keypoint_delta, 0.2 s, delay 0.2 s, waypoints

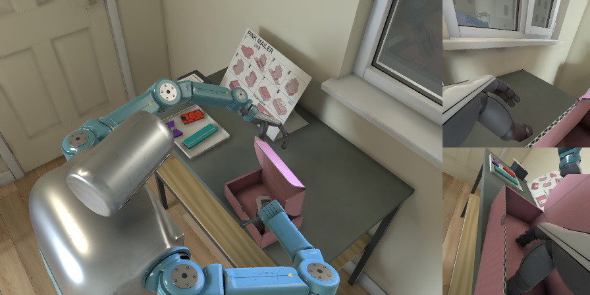R 133 1157 724, 0 100 2, 2 -2 100, 95, tips 16 -6 123, 21 102 125, 4 104 125. L 190 1031 941, 20 70 -68, -96 0 -29, 50, tips 15 -14 124, 21 -79 125, 4 -79 125. Base. Camera 1173, 0 74 67, 100 0 0

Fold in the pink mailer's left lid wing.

R501506500500499502500502493t498501500i500501500m500498500 L470500500511500503489500497t500494500i500506500m500506500 B500500500
